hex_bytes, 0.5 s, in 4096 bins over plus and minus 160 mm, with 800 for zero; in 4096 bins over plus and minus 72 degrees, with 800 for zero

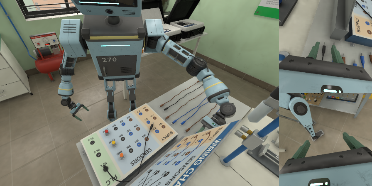R -512 1031 765, 66 73 -18, -31 5 -95, 110. L 346 641 326, -61 65 -46, -61 -1 79, 40. Base. Camera 1512, 2 69 73, 100 -3 0

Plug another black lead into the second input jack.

80080080080080080000069B80793A83C80B7D5C0F800800800
